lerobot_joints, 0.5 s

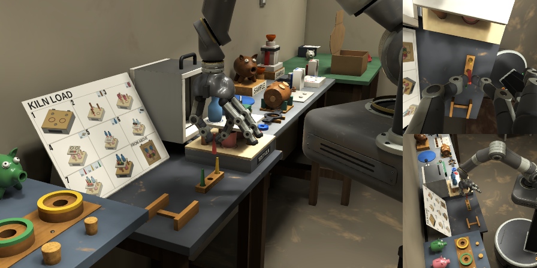R joints -43 41 -37 110 23 48 111, 554 110 135, -1 -2 -100, -76 -65 2, 4, tips 0 -15 176, 30 116 164, 0 12 178, -30 117 163. Torso joints 832. Base. Camera -431 701 534, 83 -46 -32, -49 -87 0
{"j1.pos": -42.6, "j2.pos": 41.3, "j3.pos": -36.8, "j4.pos": 110.2, "j5.pos": 22.7, "j6.pos": 48.4, "j7.pos": 111.4, "grip.pos": 3, "thumb_x.pos": 0.0, "thumb_y.pos": -15.2, "thumb_z.pos": 175.8, "index_x.pos": 30.3, "index_y.pos": 116.3, "index_z.pos": 163.7, "middle_x.pos": 0.0, "middle_y.pos": 12.2, "middle_z.pos": 177.7, "ring_x.pos": -30.3, "ring_y.pos": 116.7, "ring_z.pos": 163.4, "t1.pos": 832.1, "forward.pos": 0.0, "left.pos": 0.0, "turn_left.pos": 0.0}

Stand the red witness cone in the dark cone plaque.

{"j1.pos": -31.8, "j2.pos": 38.2, "j3.pos": -36.8, "j4.pos": 101.2, "j5.pos": 11.3, "j6.pos": 59.4, "j7.pos": 93.4, "grip.pos": 0, "thumb_x.pos": 0.0, "thumb_y.pos": -14.6, "thumb_z.pos": 175.0, "index_x.pos": 30.3, "index_y.pos": 115.9, "index_z.pos": 164.0, "middle_x.pos": 0.0, "middle_y.pos": 9.6, "middle_z.pos": 176.6, "ring_x.pos": -30.3, "ring_y.pos": 116.2, "ring_z.pos": 163.7, "t1.pos": 832.1, "forward.pos": 0.0, "left.pos": 0.0, "turn_left.pos": 0.0}
